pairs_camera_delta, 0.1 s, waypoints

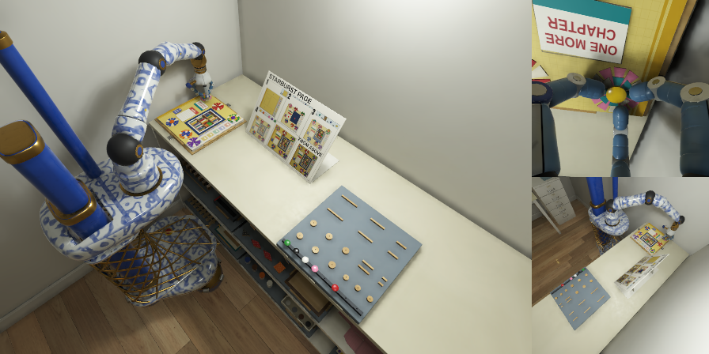R -318 -425 1550, 0 62 79, -39 -73 57, 26, tips 0 -26 133, 16 10 133, -15 9 133. Base. Camera 983, 0 -62 -79

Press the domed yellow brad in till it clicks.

position x=+2 y=+0 z=-10 rotation rx=+0.3 ry=+0.4 rz=+0.7 grip=-12 thumb thumb_x=+0 thumb_y=+8 thumb_z=+0 index index_x=-4 index_y=-3 index_z=+0 middle middle_x=+4 middle_y=-3 middle_z=+0 | base forward=+0 left=+0 turn_left=+0.0
